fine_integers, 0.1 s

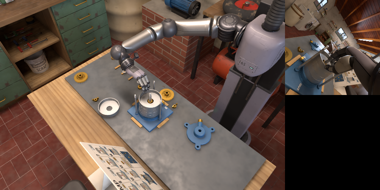R 509 -263 1006, 4 50 -87, 2 87 50, 16, tips 13 25 105, 18 54 105, 3 53 105, -10 54 102. Base. Camera 937 213 1755, -41 -47 -78, -73 68 -3
50913,-26254,100577,499,29999,8032,1594,1284,2511,10453,1803,5384,10546,307,5346,10479,-1020,5442,10227,0,0,0

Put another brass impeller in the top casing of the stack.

50905,-26294,101692,494,30003,8045,1582,1318,2456,10403,1811,5437,10499,310,5353,10476,-1018,5449,10225,-2,-17,-1
